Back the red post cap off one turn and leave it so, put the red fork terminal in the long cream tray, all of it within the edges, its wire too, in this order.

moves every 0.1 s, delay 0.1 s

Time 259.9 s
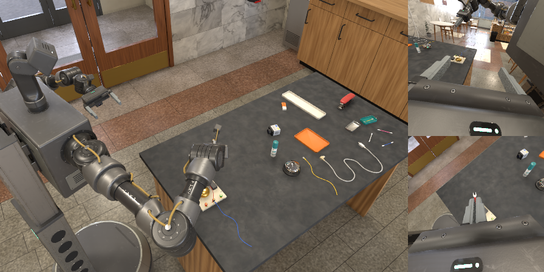C545 R506723460500566575600500500003e481691352 L395724516569513428427509432110e291739583

R499480531499520501500
R498487530498520503500
R498492530496520503500
R498497529494519504500e529479556
R499500529494519503500e524471561
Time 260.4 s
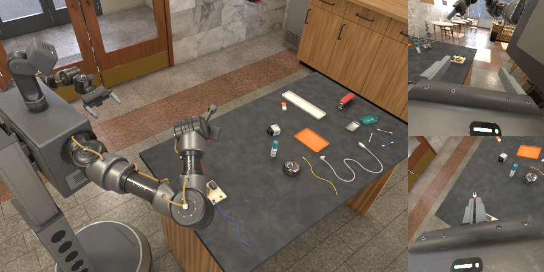C545 R505715475523568570594502467003e494686369 L395724516569513428427509432110e291739583

R499501528494520503500e519467563
R498501528495521502500e513460563
R497501528496521501500e505453564
R498501527496521500500e496446562
R498501526497521500500e488445563
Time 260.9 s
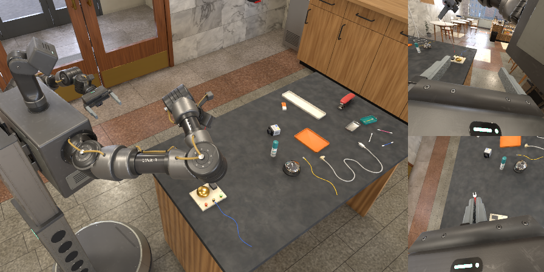C545 R504715488540575553579502438003e502670398 L395724516569513428427509432110e291739583

R498500526498521499500e482448564
R498500526499521498500e477453565
R498500527499521497500e472459567
R498499527500521496500e467465567
R497499527501520495500e464472564
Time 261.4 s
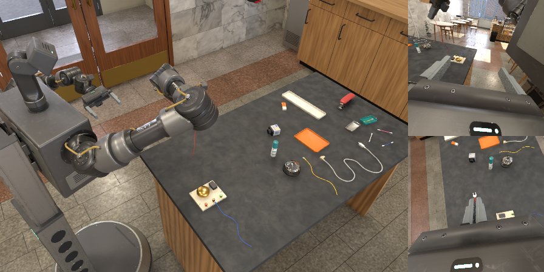C545 R504715501557575534553498415003e493646429 L395724516569513428427509432110e291739583

R497499526502520495500e461478562
R498499526502519494500e460484560
R498499525503518493500e460490556
R498499523503516493500e461494549
R497499519503513494500e463496540
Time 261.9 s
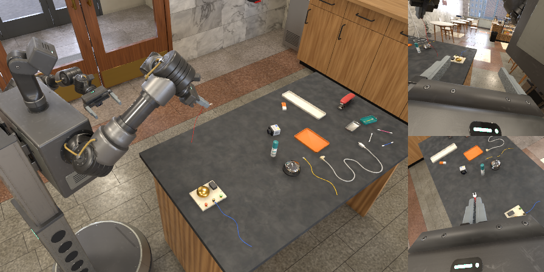C545 R503715515573568513520498402003e471636463 L395724516569513428427509432110e291739583

R498499514502510496500e470497529
R499499509502506497500e478497519
R500499504501503498500e487498511
R500500501e494499505
hold
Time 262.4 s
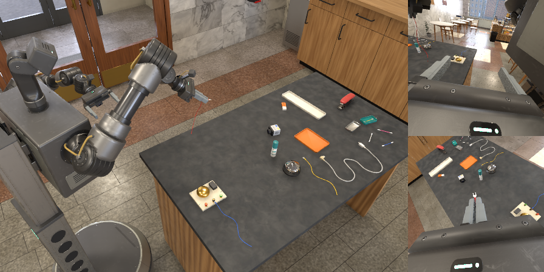C545 R502715521578563505507500400003e462635472 L394724516569513428427509432110e291739583

hold
hold
hold
hold
hold
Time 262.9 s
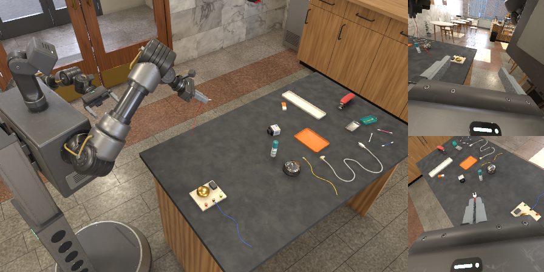C545 R502715521578563505507500400003e462635472 L395724516569513428427509432110e291739583

hold
hold
hold
B500500504
B500500512
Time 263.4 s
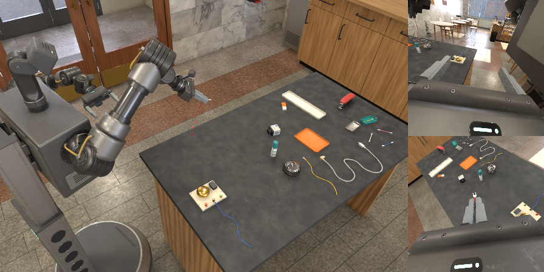C545 R502715521578563505507500400003e462635472 L394724516569513428427509432110e290739583

B500500521
R499500501 B500500529
B500500536
R499500501 B500500544
R499499501 L499500500 B500500551
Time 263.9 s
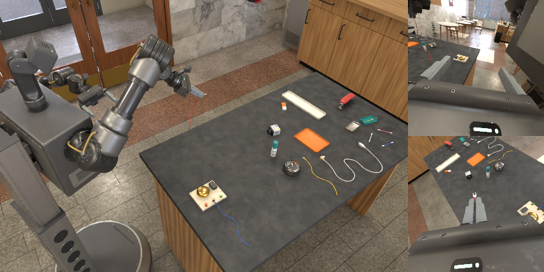C545 R496715532577563512515500401003e459635481 L389724519574513434433509427110e280739578

B500500557
B499500564
B499500569
R499500500 B499500574
B500500578
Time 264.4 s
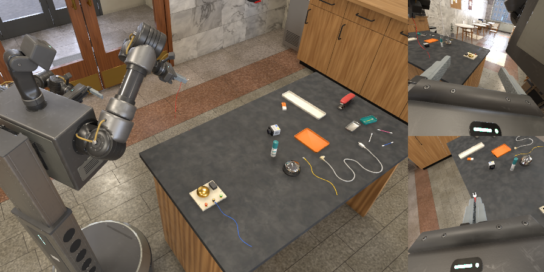C545 R474715561573563527536500407003e450635503 L373724526586513451450509414110e254739560

B499500581
L500500500 B499500585
B499500586
B500500588
B499500587
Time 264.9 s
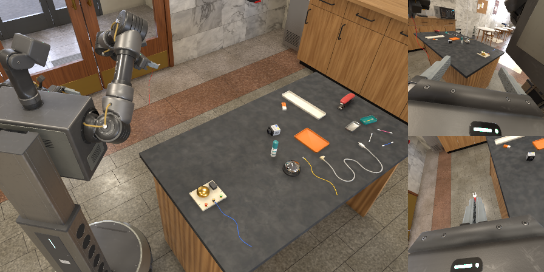C545 R435715592562563548561500421003e429635529 L349724529597513478477509403110e225738526

R500500500 B499500589
B499500587
B499500584
B499501582
B499501579
